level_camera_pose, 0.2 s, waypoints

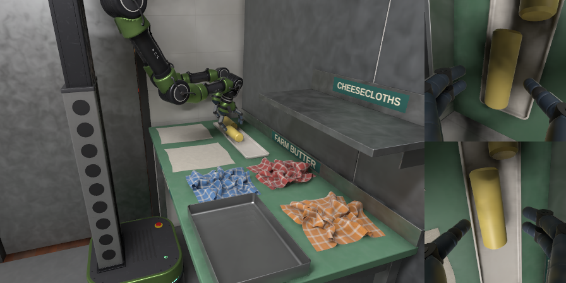R 102 508 1437, 30 92 25, 88 -37 29, 71, tips 0 -43 145, 12 45 147, -12 45 147. L 83 508 1613, 42 91 0, -86 39 -32, 79, tips 0 48 145, 12 -48 146, -12 -48 146. Base. Camera 1393, 0 39 92, 100 1 0
R525627609530592525588463529071t500500500i500500500m500500500 L521627653542591500414539468079t500500500i500500500m500500500 B500500500

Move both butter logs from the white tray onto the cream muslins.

R527633611520595523591473531075t500496500 L522633654533594496410530468073t500496500i500503500m500503500
